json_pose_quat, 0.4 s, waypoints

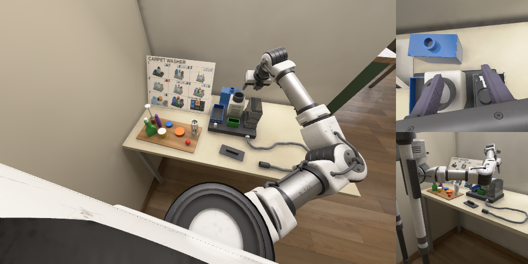R 886 -71 977, 51 11 -85, 21 -98 0, 58. Base. Camera 241 21 1380, 58 17 -80, 28 -96 0
{"arm": {"position": [0.886, -0.071, 0.977], "rotation": [0.028, -0.957, -0.103, -0.271], "gripper": 0.058}, "base": [0.000, 0.000, 0.000]}

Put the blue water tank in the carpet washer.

{"arm": {"position": [0.954, 0.003, 0.967], "rotation": [0.051, -0.951, -0.206, -0.226]}}
